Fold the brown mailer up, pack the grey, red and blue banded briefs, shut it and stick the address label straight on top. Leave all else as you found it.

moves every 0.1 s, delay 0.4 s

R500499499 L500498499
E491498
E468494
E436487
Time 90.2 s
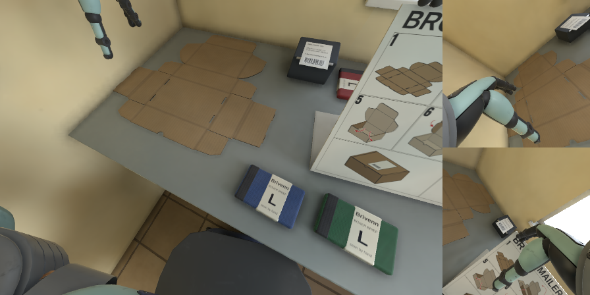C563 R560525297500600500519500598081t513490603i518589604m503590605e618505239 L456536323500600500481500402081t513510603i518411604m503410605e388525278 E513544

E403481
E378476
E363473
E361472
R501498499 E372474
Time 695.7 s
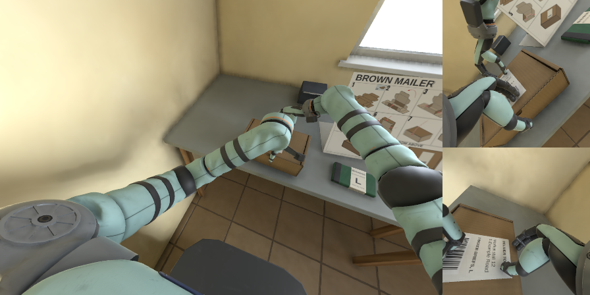C552 R554615363473596490444493582037t514514604i518564605m503564606e585572277 L543616331497600494454493411048t512492605i518430606m503433605e469605298 E521544

Rt492500499 L506504515i501493500m500492501
L506504514i500492500m500492501
Rt492499499 L504504514i500491500m500493501
L499504513m500493501
L493504511i500492500m500493501
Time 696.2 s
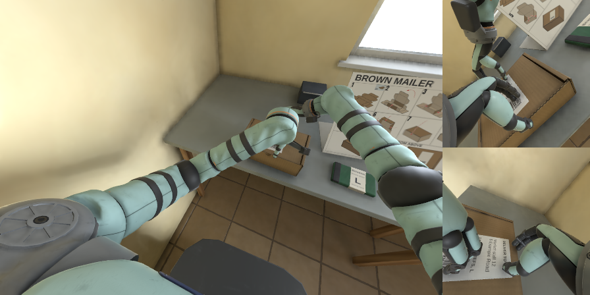C552 R554615363473596490444493582036t511516604i518564605m503564606e585573277 L547616336497600493454493411047t513492605i518434605m504432605e472601302 E521544

Rt493499500 L489505511m499494501
Rt493498500 L487505510
L487505510i499498500
L487505510i499500500
R501504500t493497500 L487505507i499502500m498498501
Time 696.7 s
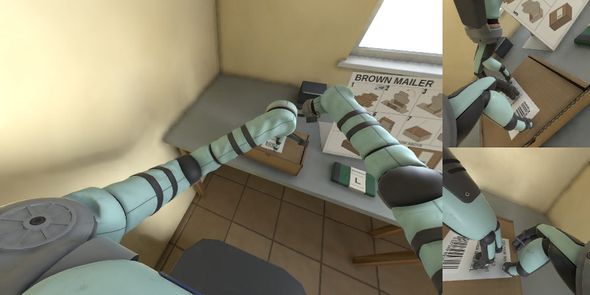C552 R554615363473596490444493582036t511516604i518564605m503564606e585572277 L548616342497600494454493412052t513492605i518427605m504428605e472598304 E521544

L488504503i499503500
Rt494497500 L490504497i499504500m498499501
L491504490m498500501
Rt494497500 L492504487i500503500m498503501
L493504487m499506501
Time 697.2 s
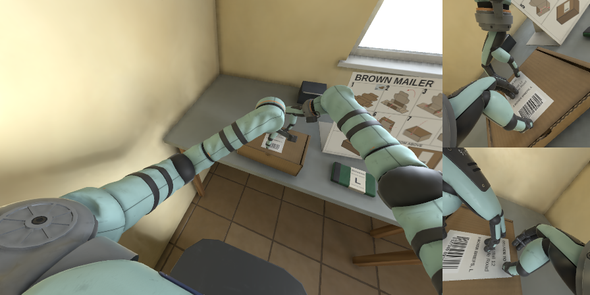C552 R554615363473596490444493582036t512516604i518564605m503564606e585572277 L541616346497600494454494412055t512492604i518424605m504426605e466599305 E521544

L493504487m500507501
L493504486m501508501
L494503486m501509501
L494503488m501508501
L496503492
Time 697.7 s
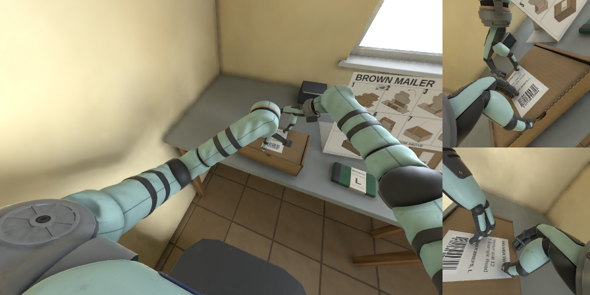C552 R554615362473596490444493582037t512515604i518564605m503564606e585572277 L537616341497600495454494411054t512492604i517429605m502422605e464602302 E521544

Rt495497500
Lm501503500
hold
R502501498t495495500i500502500m500502500 L499500499
R506482493503501501500 L498486499m501502500e502494506
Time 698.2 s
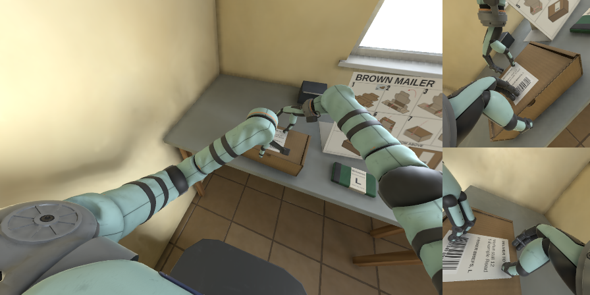C552 R554615362473596490444493582037t512515604i518564605m503564606e585572277 L534616335497600494454494411050t512492604i518429605m503430606e462606299 E521544

R511463485504503501500t495494500i500502500m500502500 L495470499500501499500t500502500i500499500m500499500e499486514
R518463471504507500500t502497500i500503500m500503500 L484466500502503496500m500496500e486489514
R523474459503510498500t505499500i500503500 L472471503503505493500i500498500m500495500
R525481455502511498500t505498500i500505500m500505500 L466476505503506491500t500502500i500498500m500495500
R526483456502511498500i500503500m500503500 L463480508504506491500i500498500
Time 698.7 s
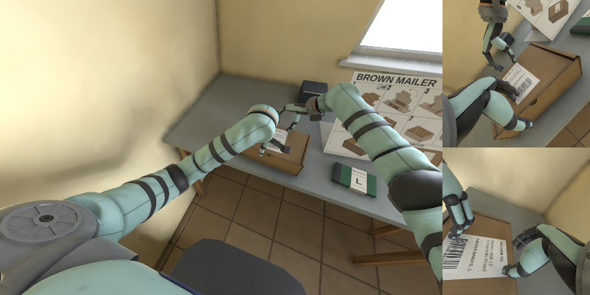C552 R556610360473596493445491583042t508511605i518566605m503566606e589573274 L534612334497600493454493412049t512492604i518429605m504433606e462605299 E521544

R526484458501512498500t501496500i500505500m500505500 L462483509504505491500t500502500i500498500m500497500
R526484458501512499500t500498500i500502500m500502500 L463483509504505490500t500502500i500498500
R527483457501511499500t500495500i500505500m500505500 L463482509504506490500t500503500i500497500m500498500
R525484459501511498500 L465483507504506491500i500498500e471504489
R515490474 L479489504
